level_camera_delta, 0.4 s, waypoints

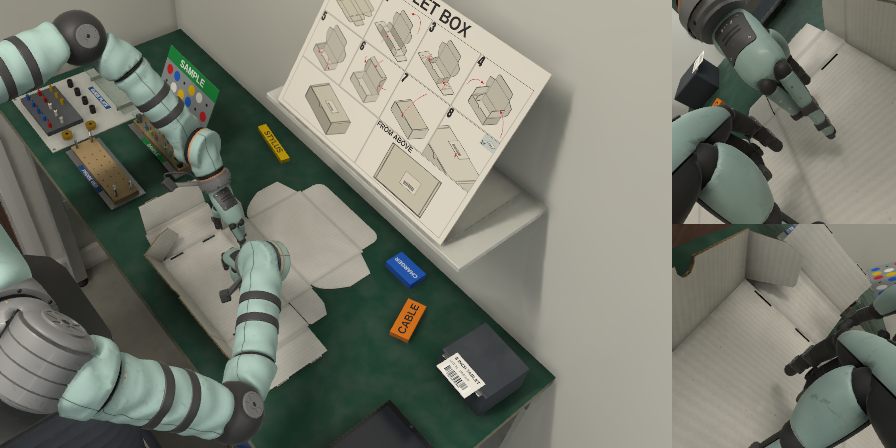R -124 1175 837, -1 100 2, -52 -2 86, 52, tips 13 -5 105, 12 83 105, 5 36 62. L -141 1147 928, 1 100 1, -70 0 71, 46, tips 13 -1 101, 12 -82 103, 5 -36 62. Base. Camera 1216, 5 76 65, 100 -6 0

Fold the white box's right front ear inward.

R506470460508524504494t500504497i501495496m500500501 L484549463498500502508t500507504i500497502m500500500 B500500500
